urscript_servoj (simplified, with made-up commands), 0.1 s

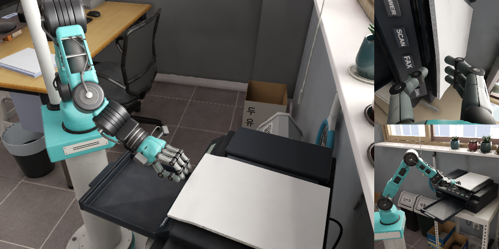R joints 88 31 113 -34 -14 -32, 201 -578 208, 56 -65 -51, 34 -38 86, 28, tips 0 -22 121, 19 20 123, 0 20 123, -19 20 123. Camera -21 -1130 795, 33 74 -59, 92 -40 0
servoj([1.5439, 0.5333, 1.9693, -0.5918, -0.2358, -0.5599])
rq_move(189)
set_thumb([0.000, -0.022, 0.121])
set_index([0.019, 0.020, 0.123])
set_middle([0.000, 0.020, 0.123])
set_ring([-0.019, 0.020, 0.123])

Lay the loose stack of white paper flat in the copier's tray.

servoj([1.5187, 0.5613, 1.9233, -0.5704, -0.2317, -0.5340])
rq_move(203)
set_thumb([0.000, -0.020, 0.122])
set_index([0.019, 0.018, 0.123])
set_middle([0.000, 0.018, 0.123])
set_ring([-0.019, 0.018, 0.123])
